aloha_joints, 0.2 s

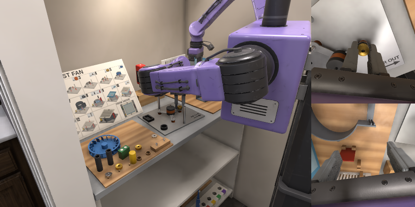R joints 161 24 -9 117 -16 -50 18, 432 -362 172, 0 0 -100, 0 100 0, 94. L joints 76 -7 85 74 -72 -100 -128, 418 -144 42, 1 0 -100, -87 -48 -1, 23. Torso joints 803. Base. Camera -16 702 522, 51 -74 -44, -84 -55 -5
[1.333, -0.128, 1.475, 1.288, -1.251, -1.741, -2.229, 0.25, 2.810, 0.425, -0.154, 2.039, -0.284, -0.873, 0.322, 1.00, 0.803, 0.000, 0.000, 0.000]

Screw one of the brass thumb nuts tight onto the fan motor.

[1.300, -0.123, 1.510, 1.291, -1.279, -1.775, -2.656, 0.41, 2.811, 0.425, -0.154, 2.039, -0.284, -0.873, 0.323, 1.00, 0.803, 0.000, 0.000, 0.000]
